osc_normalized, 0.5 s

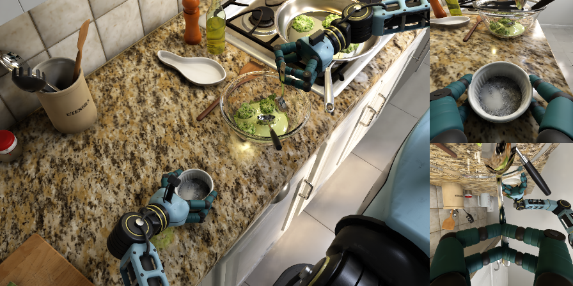R 415 -147 209, 27 93 -26, -96 29 3, 0, tips 19 -5 109, 19 5 109, -19 6 108, -19 -4 108. L 435 113 29, 11 -84 -53, -99 -12 -1, 81, tips 18 47 130, 19 -50 131, -19 -48 131, -19 45 131. Camera 119 394 825, 38 -43 -82, -75 -66 0

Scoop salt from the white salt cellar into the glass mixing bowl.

[0.000, 0.000, 0.000, 0.000, 0.000, 0.000, 1.00, 0.000, 0.000, 0.000, 0.000, 0.000, 0.000, 0.000, 0.000, 0.000, 0.000, 0.000, 0.000, 0.000, 0.000, 0.000, 0.000, 0.000, 0.000, -0.18, 0.000, 0.000, 0.000, 0.000, 0.000, 0.000, 0.000, 0.000, 0.000, 0.000, 0.000, 0.000]
